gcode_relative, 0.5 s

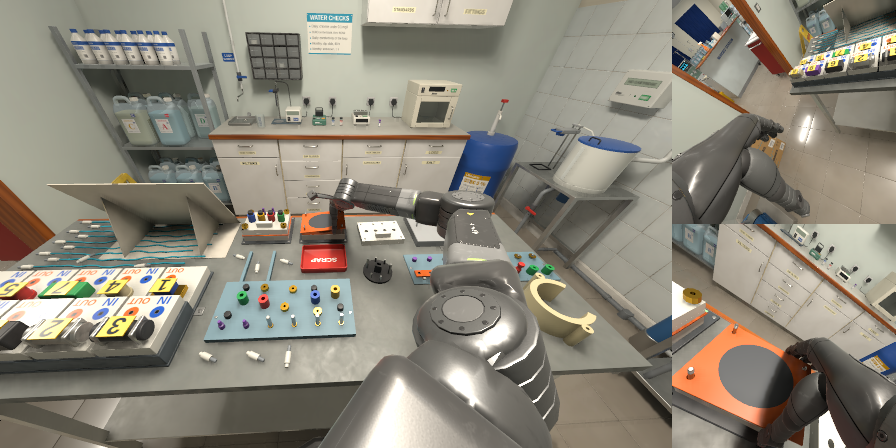R 513 -569 57, 12 2 -99, 70 -71 7, 96, tips 15 -16 120, 21 110 122, 4 109 125, -13 109 121, -28 101 104. L 260 522 423, 0 0 -100, -100 0 0, 96, tips 15 12 123, 21 -106 124, 4 -106 125, -13 -107 122, -28 -104 102. Base. Head -48 38. Camera 58 -65 575, 52 -59 -62, -74 -67 2

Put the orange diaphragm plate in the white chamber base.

T1 G91 G1 X0.2 Y-0.3 Z-19.2
